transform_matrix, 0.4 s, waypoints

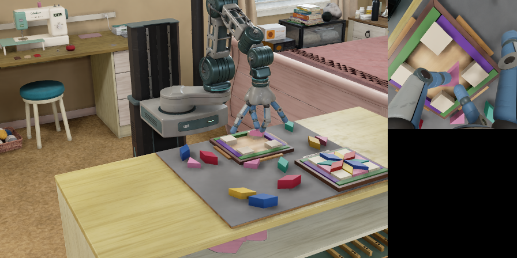R 426 166 90, 1 1 -100, 100 -3 1, 14, tips 0 -16 158, 110 0 149, 0 17 158, -110 0 149. Base. Camera 1927 -815 825, -83 40 -38, 44 90 -3
matrix: 0.032 0.999 0.006 0.426 0.999 -0.032 0.006 0.166 0.006 0.006 -1.000 0.090; gripper: 0.014; thumb: 0.000 -0.016 0.158; index: 0.110 0.000 0.149; middle: 0.000 0.017 0.158; ring: -0.110 0.000 0.149
base: 0.000 0.000 0.000

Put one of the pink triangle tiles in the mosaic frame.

matrix: 0.008 1.000 0.004 0.351 1.000 -0.008 0.000 0.139 0.000 0.004 -1.000 0.084; gripper: 0.000; thumb: 0.000 -0.012 0.156; index: 0.110 0.000 0.148; middle: 0.000 0.010 0.155
